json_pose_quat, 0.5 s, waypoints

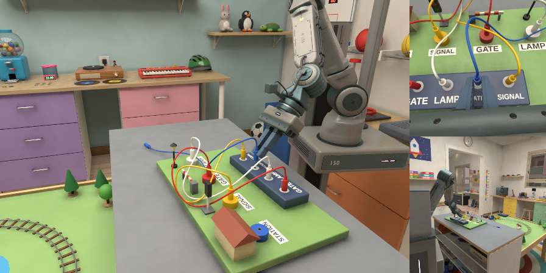R 375 -403 871, 22 -59 -78, -93 -36 1, 11. Base. Camera 1051 -601 1187, -93 8 -37, 8 100 0
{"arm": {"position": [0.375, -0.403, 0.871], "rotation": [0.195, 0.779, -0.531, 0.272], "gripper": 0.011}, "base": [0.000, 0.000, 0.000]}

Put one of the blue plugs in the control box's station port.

{"arm": {"position": [0.376, -0.404, 0.860], "rotation": [0.193, 0.778, -0.531, 0.273], "gripper": 0.000}}
